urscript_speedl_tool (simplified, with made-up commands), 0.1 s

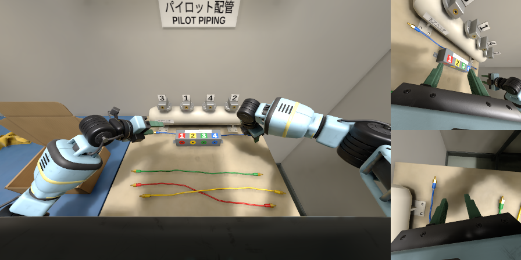R 291 502 423, 42 90 13, 33 -1 -94, 40. L -168 395 377, 50 60 62, 76 -64 1, 58. Base. Head 0 47. Camera 611, 0 73 68, 100 0 0

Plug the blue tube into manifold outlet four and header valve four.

right: speedl(in_tool([-0.006, -0.041, 0.029, 0.00, 0.00, 0.00]), a=5)
right: rq_move(162)
left: speedl(in_tool([0.037, -0.074, 0.046, 0.48, -0.01, -0.42]), a=5)
left: rq_move(129)
set_base([0.000, 0.000, 0.00])
set_head([0.00, 0.00])
